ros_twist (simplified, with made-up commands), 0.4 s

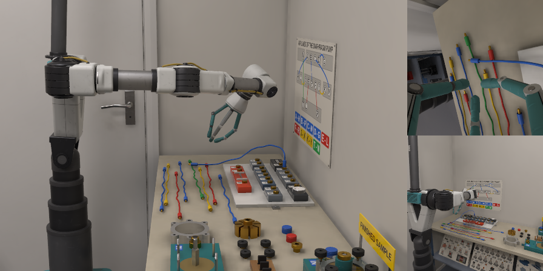R 548 99 129, -54 17 -83, 53 -69 -49, 22, tips 0 -17 199, 15 9 199, -15 9 200. Base. Camera 351 -1933 583, 8 97 -21, 100 -8 0

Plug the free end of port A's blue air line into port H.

twist: {linear: {x: -0.020, y: 0.053, z: -0.101}, angular: {x: 0.51, y: 0.05, z: 0.67}}
gripper: {position: 0.022}
thumb: {thumb_x: 0.000, thumb_y: 0.000, thumb_z: 0.000}
index: {index_x: 0.000, index_y: 0.000, index_z: 0.000}
middle: {middle_x: 0.000, middle_y: 0.000, middle_z: 0.000}
cmd_vel: {linear: {x: 0.000, y: 0.000}, angular: {z: 0.000}}
